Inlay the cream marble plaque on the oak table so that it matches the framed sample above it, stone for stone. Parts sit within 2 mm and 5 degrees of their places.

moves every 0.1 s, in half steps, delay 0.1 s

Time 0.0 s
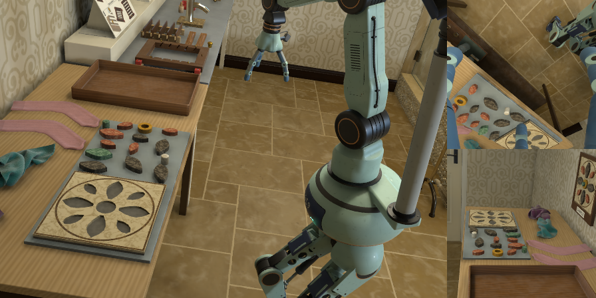C532 R555649624500600500521500402142t500418647i571541647m429541647e599559555

hold
B503498500
B511493500
B521486500
B531479500
B539473500
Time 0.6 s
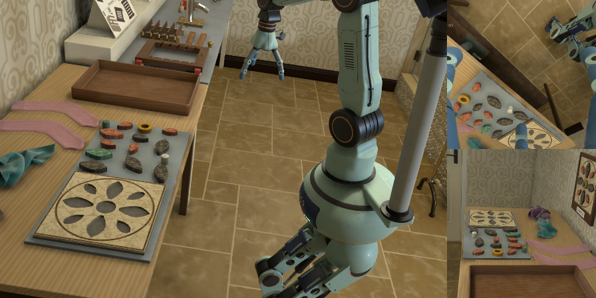C532 R546649628500600500521500402142t500418647i571541647m429541647e590559559

B544469500
B547467500
B548467500
B547469500
B542472500
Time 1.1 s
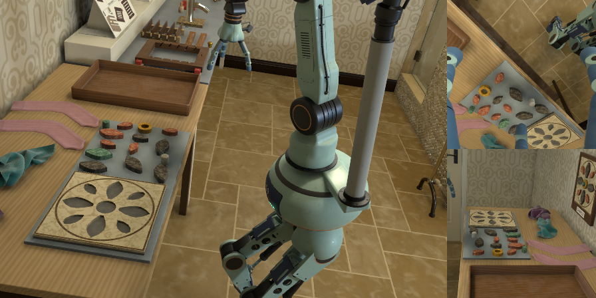C532 R516650640500600500521500402142t500418647i571541647m429541647e561559571

B536475500
B528480500
B518488500
B508495500
hold
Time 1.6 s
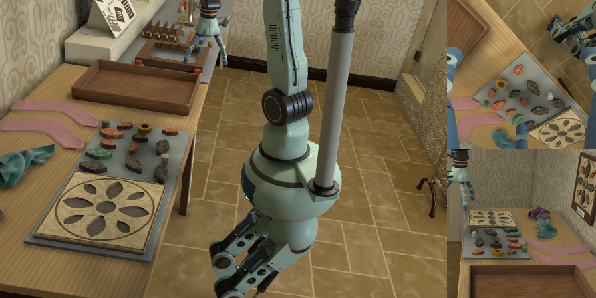C532 R501650646500600500521500402142t500418647i571541647m429541647e546559577

hold
hold
hold
hold
hold
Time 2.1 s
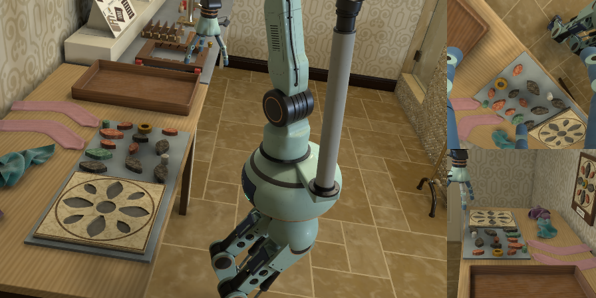C532 R502649646500600500521500402142t500418647i571541647m429541647e546559577

hold
R492508498t500509500i492495500m508495500
R481520494t500512500i490494500m510494500
R469536491t500511500i490495500m510495500
R458548487t500508499i491495499m509495499
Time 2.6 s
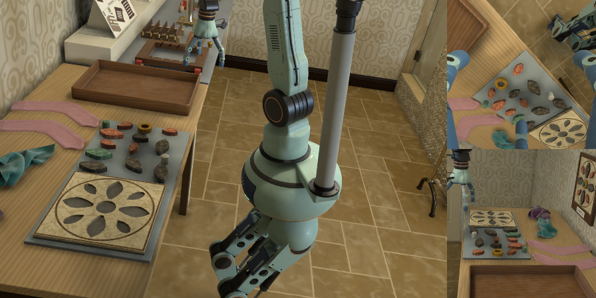C532 R498654645500600500521500402125t500429647i561535647m439535647e544560578

R446562483t500506500i491495500m509495500
R437572480t500505500i491494500m509494500
R431578479t500506500i490494500m510494500
R431578479t500507500i490494500m510494500
R431576479t500508500i490495500m510495500
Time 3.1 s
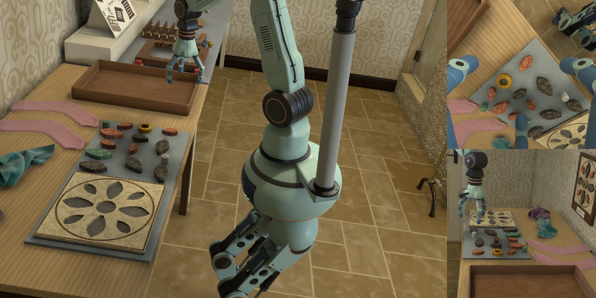C532 R481673640501600500521500402098t500439647i547527647m453527647e531566586

R429578479t500508500i490494500m510494500
R430578481t500508500i496498500m504498500
R432576482t500508500i496497500m504497500
R431578479t500509500i497499500m503499500
R433578480t500500499i498499500m502499500
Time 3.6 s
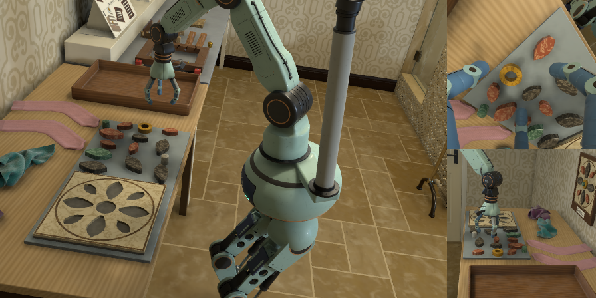C532 R462695634501600500521500402076t500451647i539522647m461522647e514578592

R444570484t500509499i486492497m514492497
R457558489t500504500i499499500m501499500
R475542493t500511499i489493497m511493497
R489528496t500500501i506503501m494503501
R494514499
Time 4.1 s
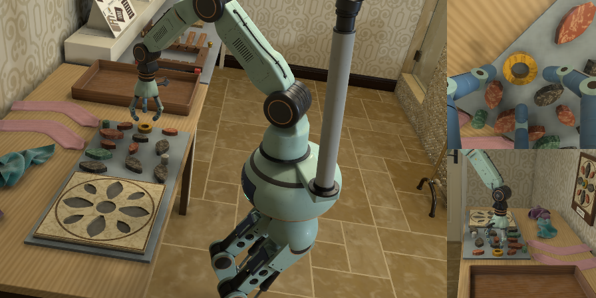C532 R452709631500600500521500402057t500460646i530517645m470517645e504588595

hold
Rt500499500
hold
R502502500
R502512502
R503526505
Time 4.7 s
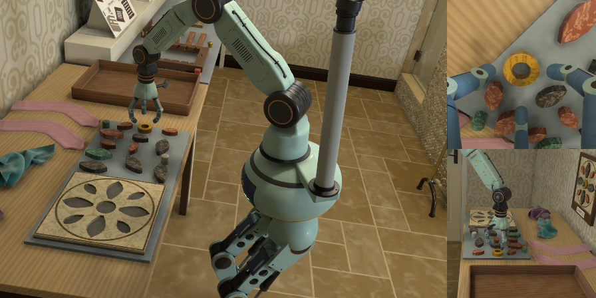C532 R452710631500600500521500402069t500457647i537521647m463521647e503589595

R501534504
R502536502
R500530500
R500522500
hold
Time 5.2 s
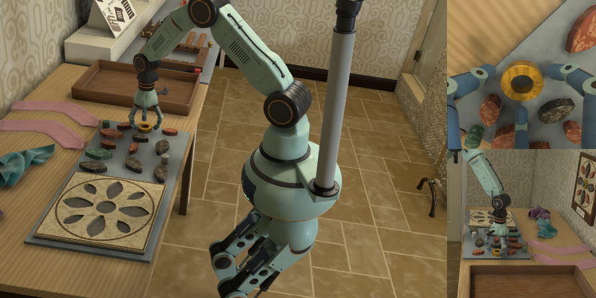C532 R452719632500600500521500402069t500457647i537521647m463521647e500593597

R500502500
hold
hold
Rt500511500i490495500m510495500
Rt500504499i495498499m505498499
Rt500504500i497498500m503498500
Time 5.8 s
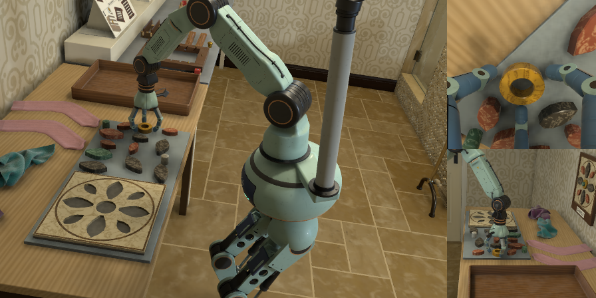C532 R452719632500600500521500402057t500464647i532518647m468518647e500593597

Rt500505500i496497500m504497500
Rt500506499i494496499m506496499
Rt500504500i497498500m503498500
Rt500503499i496498499m505498499
Rt500508498i489494497m511494497
Rt500513496i483491494m517491494
hold
R500494500
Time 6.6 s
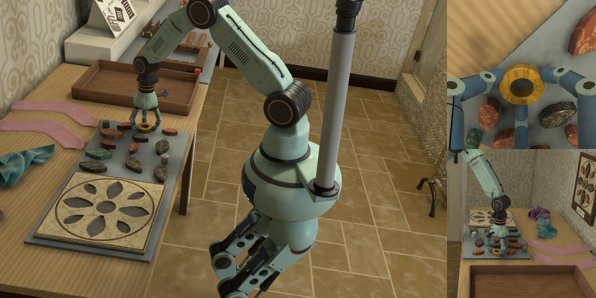C532 R452719632500600500521500402050t500468646i529516646m471516646e500593597

R500482500m516491494
R501466496
R500450490
R497444467
R494454433
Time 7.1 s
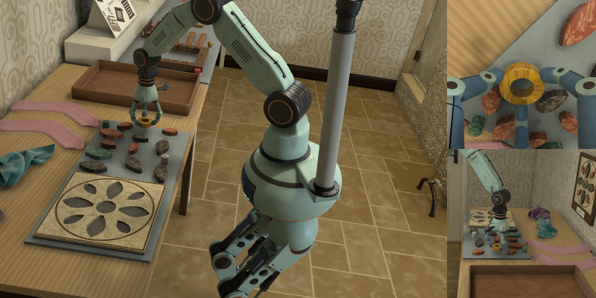C532 R452711630500600500521500402050t500468646i529516646m471516646e503589595

R495472409
R493488398
R491496398
R491500398
R491500398
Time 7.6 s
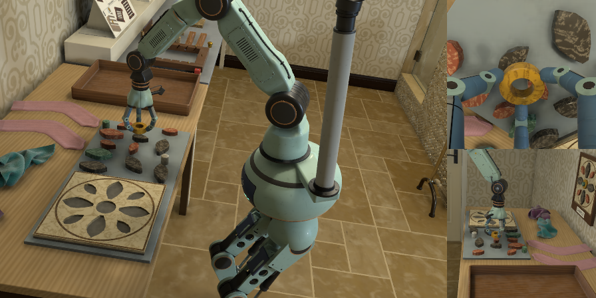C532 R449706602500600501521501402050t500468646i529516646m471516646e506581579

R491498396
R491498398
R493500398
R491500398
R491500398
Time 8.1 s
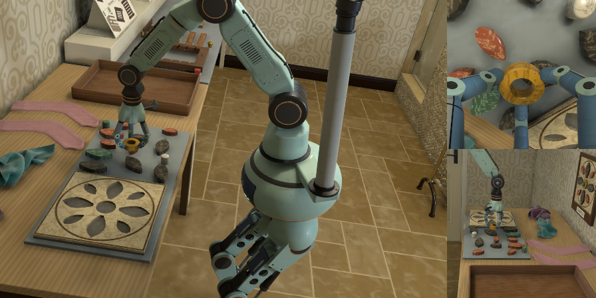C532 R447706576500600501521501402050t500468646i529516646m471516646e506579569

R491500396
R493498398
R491498398
R491500398
R493500398
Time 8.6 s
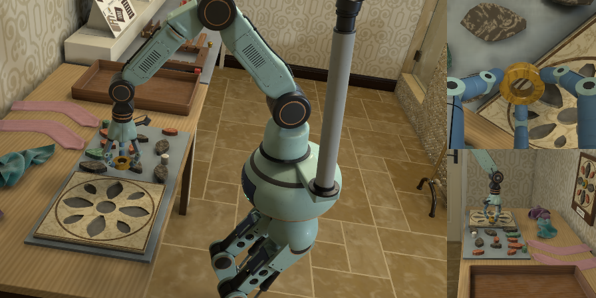C532 R444705545500600501521501402050t500468646i529516646m471516646e505581554

R491500396
R491500398
R491502396
R492510410
R495520425
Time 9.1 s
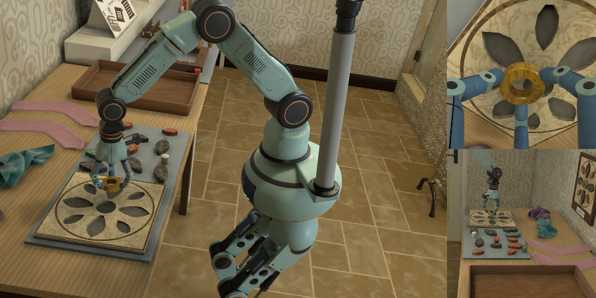C532 R442706520500600501521501402050t500468646i529516646m471516646e503585544

R496526450
R497526475
R500518492
hold
hold
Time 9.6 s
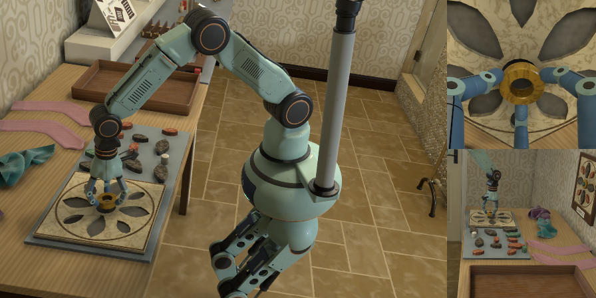C532 R442712510500600500521500402050t500468646i529516646m471516646e500591537

hold
R496508501
R491516502
R494516501
R498510500
R500510500m517492494
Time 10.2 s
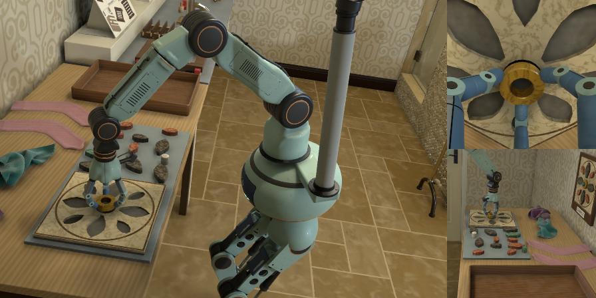C532 R440714511500600500521500402050t500468646i529516646m471516646e499593537

R500512500
R500510500
R500508500
hold
hold
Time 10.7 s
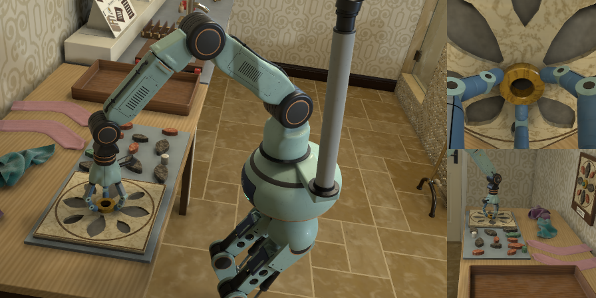C532 R440717511500600500521500402050t500468646i529516646m471517646e498595536

R500500500500500498500t500508498i487494496m512494496
Rt500503499i496498499m504498499
R500498500t500499500i501500500m499501500
R500496500t500497500i503502500m497502500
R500486500t500495500i504502500m496502500
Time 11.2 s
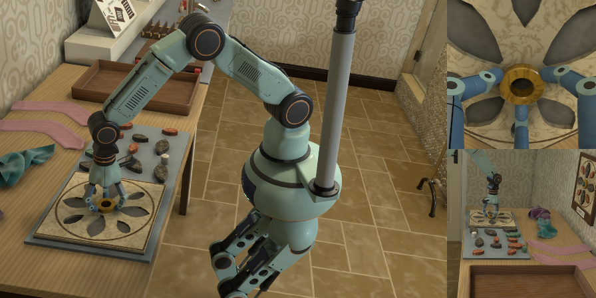C532 R440717511501600500521500402053t500466646i531517647m470517647e498595536

R499474504t500492500i506504500m494504500
R496462518t500494500m495503500
R490454537i503502500m497502500
R484462566
R481478592500500500500
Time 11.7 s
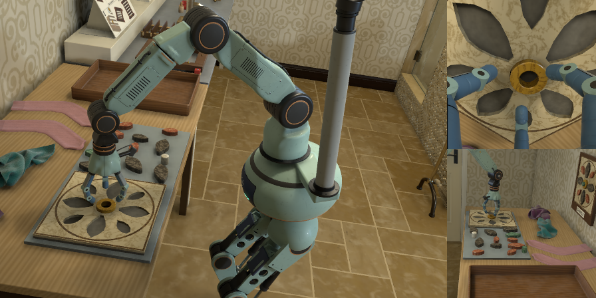C532 R439708516501600500521500402067t500459646i536521647m464521646e501589542

R478492604
R476498603
R478500604
R478500604
R476500605
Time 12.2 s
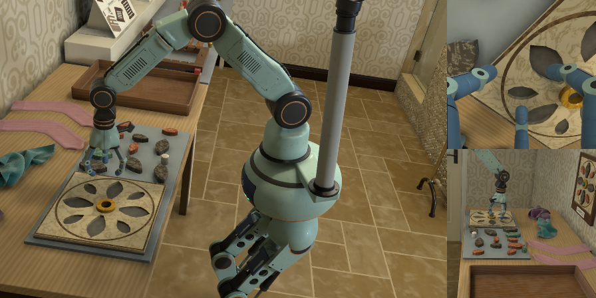C532 R433706545501600500521500402067t500459646i536521647m464521646e498588555

R476502605
R478500604
R478500602
R478500602
R476500603
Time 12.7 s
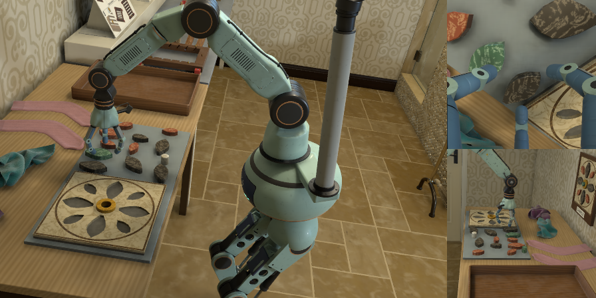C532 R427706574501600500521499402067t500459646i536521647m464521646e495591568

R476500605
R478502606
R478500606
R478500606
R476502603
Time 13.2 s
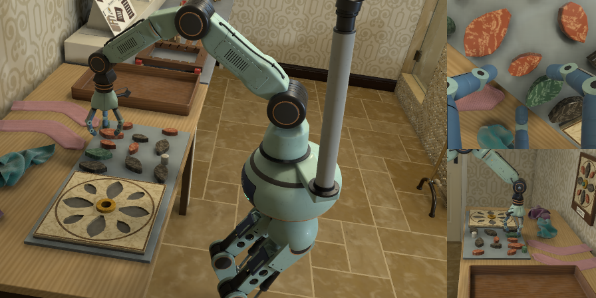C532 R421706603501600500521499402067t500459646i536521647m464521646e491599583

R477502601
R481504590
R485508570
R490510547
R494510527
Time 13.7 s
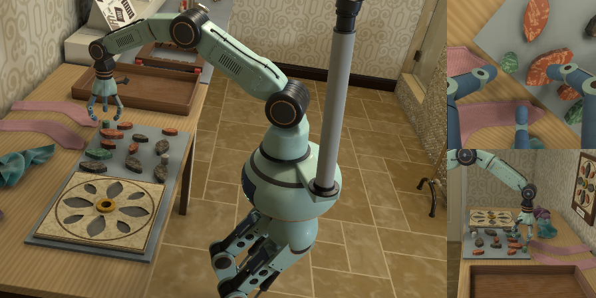C532 R416707626501600500521499402067t500459646i536521647m464521646e488611594

R498508512
hold
R500500500
hold
Rt500505500i495497500m505497500
R500502500t500512500i490494500m510494500
